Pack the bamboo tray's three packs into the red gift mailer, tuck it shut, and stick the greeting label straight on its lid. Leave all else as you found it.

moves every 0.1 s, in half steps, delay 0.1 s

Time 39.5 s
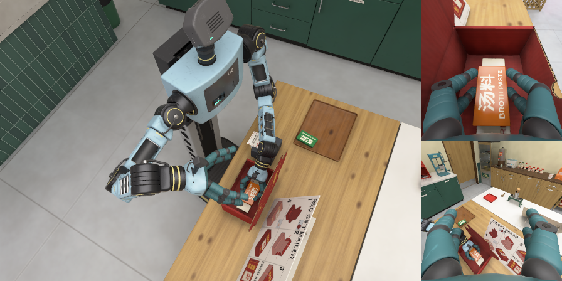C560 R495671317591538516518498402112t519434631i519566631m481566631r481434631e406711331 L509815352463565433413501549049t519533631i519468631m481467631r481533631e533773465

Lm500516496r500484496
Lm500515497r500486497
Lm500513497r500487497
Lm500512498r500489498
Lm500510498r500490498
Lm500509498r500491499
Lm500507499r500493499
Lm500506499r500494499
Lm500504499r500496499
Lm500503500r500497500
Lm500502500r500498500
Lm500501500r500500501
L501500502m500499500r500501500
Lm500498500r500502500
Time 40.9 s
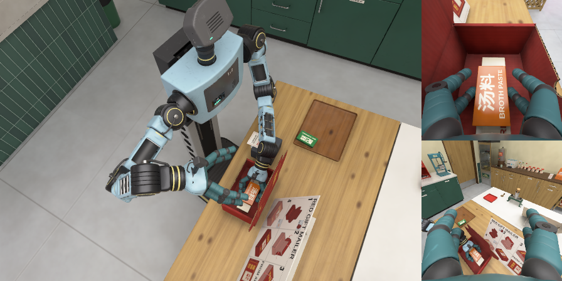C560 R496671317591538516518498402112t519434631i519566631m481566631r481434631e406711331 L510815352463565434413501549067t519542631i519459631m481465631r481536631e533773465

Lm500497500r500502500
L500498503m500495500r500503500
Lm500495500r500504500
Lr500504500
hold
hold
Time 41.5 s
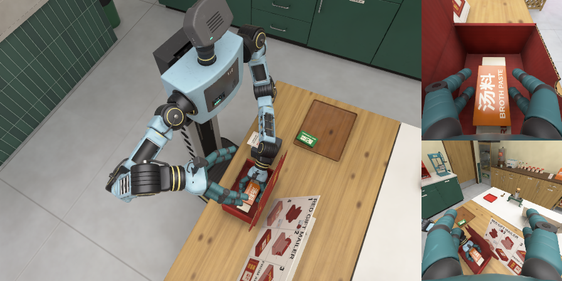C560 R496671317591538516518498402112t519434631i519566631m481566631r481434631e406711331 L510815352463565434413501549067t519542631i519459631m481460631r481540631e533773465

L498476504498500501500
L498450504500500503500
L498422504500500503500
L499408508500498503500t500505500i500494500m500494500r500506500
L500410538498484501500
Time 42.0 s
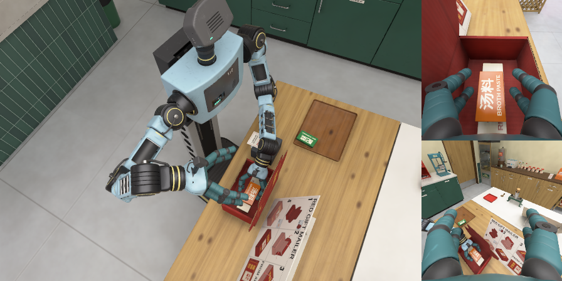C560 R496671317591538516518498402112t519434631i519566631m481566631r481434631e406711331 L509806352462564433413500549067t519542631i519459631m481459631r481541631e533773465

L501422573500468500500
L504450609500450500500
L512474631500438500500
L531492636500434500500
L556500629500436500500
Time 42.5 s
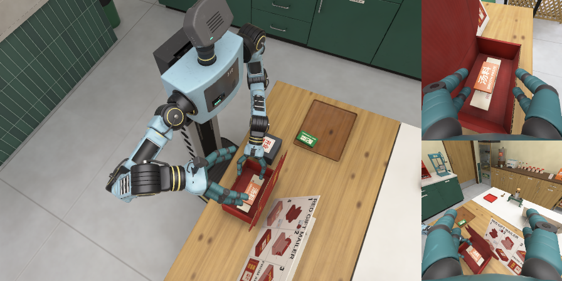C560 R495671317591538516518498402112t519434631i519566631m481566631r481434631e406711331 L511793371484564425402499520077t519547631i519453631m481454631r481547631e526776483

L587504607500442500500
L609508590500450500500
L625508575502456499500e500472568
L631510570502460499500e511476555
L633508568500460497500e513478546
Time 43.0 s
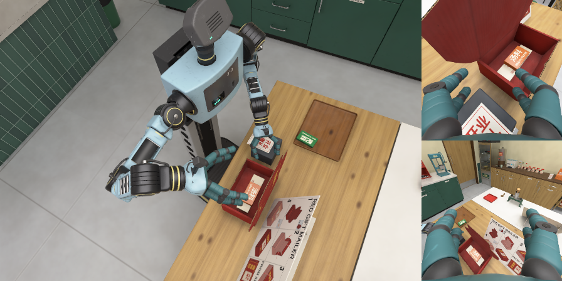C560 R495671317591538516518498402112t519434631i519566631m481566631r481434631e406711331 L533794392514564424402499481077t519547631i519453631m481454631r481547631e516771508

L633508568500460497500
L632508567502460499500
L632508567502460499500
L628512572502458499500
L622518577502454499500e483490514
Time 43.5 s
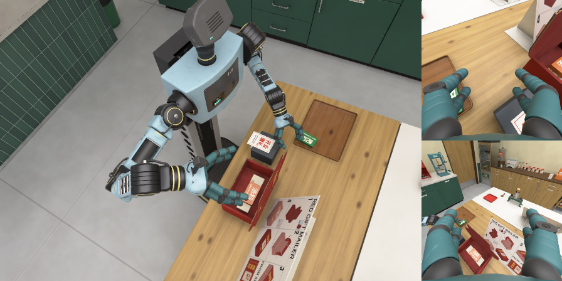C560 R495671317591538516518498402112t519434631i519566631m481566631r481434631e406711331 L562796407535564432411499454077t519547631i519453631m481454631r481547631e519766516

L597530587502448499500e452494507
L571538590502446499500
L542538579502452499500
L524530560502464499500
L510518535502478499500
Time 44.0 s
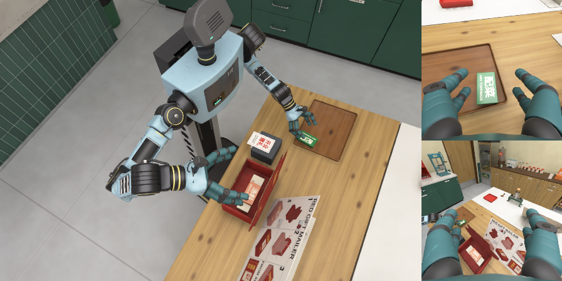C560 R496671317591538516518498402112t519434631i519566631m481566631r481434631e406711331 L580802424556565448433499426077t519547631i519453631m481454631r481547631e510765518

L505510519
hold
hold
hold
L509520495499500498500
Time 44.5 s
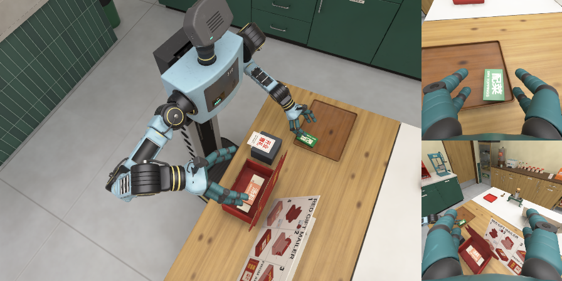C560 R496671317591538516518498402112t519434631i519566631m481566631r481434631e406711331 L581803427560565452438499422077t519547631i519453631m481454631r481547631e504765516

L517538489
L523552484499502498500
L523552484
L522548485
L516542488e519512482
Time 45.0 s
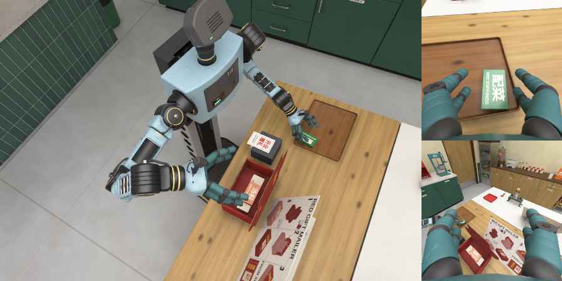C560 R496671317591538516518498402112t519434631i519566631m481566631r481434631e406711331 L585812424560564452437500422077t519547631i519453631m481454631r481547631e506767513

L513536490
L511532494t500494500i500507500m500507500r500494500
L506520495t500488500i500513500m500513500r500488500
L502510499t500488500m500513500r500488500
L497502500t500489500i500512500m500511500r500488500
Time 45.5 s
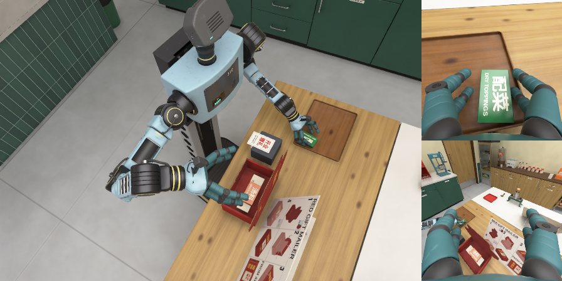C560 R496671317591538516518498402112t519434631i519566631m481566631r481434631e406711331 L588819422560564452437500422062t519539631i519460631m481461631r481540631e509770509

L496502501t500496500i500506500r500494500
L496502498t500488498i500519497m500520497r500481497
Lt500480494i500531490m500534490r500468490
L497502500t500477492i500534486m500540485r500462485
L497502500t500507502i500490502m500504500r500497500
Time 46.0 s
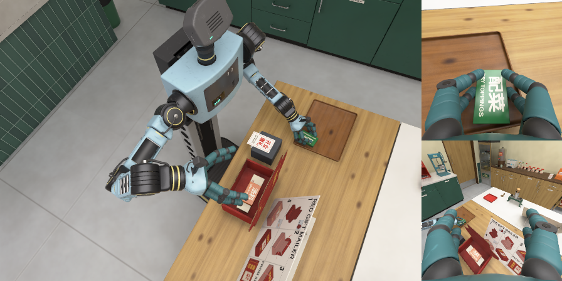C560 R495671317591538516518498402112t519434631i519566631m481566631r481434631e406711331 L587819421560564452437500422016t519519628i519487627m481467631r481532631e509770508

L497502500i500478507m500504500
L497502500m500505500r500497500
L497502500m500507500r500495500
Lm500508500r500494500
Lm500510499
